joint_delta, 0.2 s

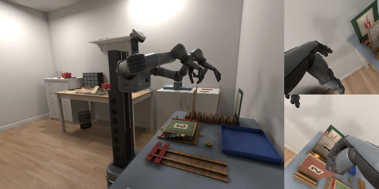R joints 76 65 -57 131 64 -90 79, 528 -80 244, 0 0 -100, 100 1 0, 16, tips 17 30 124, 25 63 125, 6 63 125, -13 40 67. L joints 52 50 -31 117 47 -99 54, 599 155 233, 0 0 -100, -100 0 0, 96, tips 17 13 122, 29 -106 123, 6 -107 125, -18 -107 121. Torso joints 578. Base. Camera 655 -1052 348, -46 87 -19, 89 46 -3

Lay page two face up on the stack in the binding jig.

R499500500499499502499499t500500500i500500500m500500500r500500500 L500500501500501501499500 B500500500
